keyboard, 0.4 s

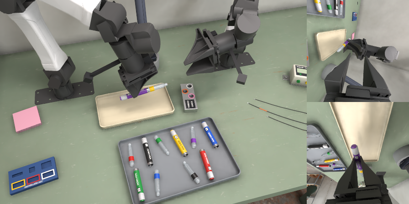R -69 627 533, 32 95 0, -30 11 95, 15. L 93 536 547, -94 24 -23, -24 -97 -4, 40. Camera 714, -1 78 62, 100 1 0

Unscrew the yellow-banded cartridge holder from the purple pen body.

R> d22 r64 s43 k16 q7 l14 x10
